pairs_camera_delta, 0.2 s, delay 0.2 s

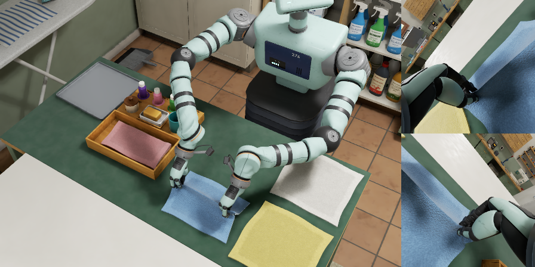R -72 178 1566, 2 67 74, -56 62 -55, 0, tips 13 29 105, 18 41 105, 5 41 104. L 85 255 1492, 1 67 74, 56 -62 55, 1, tips 12 -30 105, 19 -42 106, 4 -44 106. Base. Camera 1333, -2 -67 -74

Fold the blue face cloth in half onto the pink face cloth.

R: position x=+0 y=-32 z=-35 rotation rx=+0.1 ry=+0.1 rz=+0.0 thumb thumb_x=+2 thumb_y=+28 thumb_z=-13 index index_x=-2 index_y=-18 index_z=-9 middle middle_x=-1 middle_y=-7 middle_z=-4 | L: position x=-1 y=-31 z=-34 rotation rx=+0.1 ry=+0.0 rz=+0.0 grip=-1 thumb thumb_x=+3 thumb_y=-27 thumb_z=-12 index index_x=-4 index_y=+18 index_z=-9 middle middle_x=+1 middle_y=+8 middle_z=-4 | base forward=+0 left=+0 turn_left=+0.0
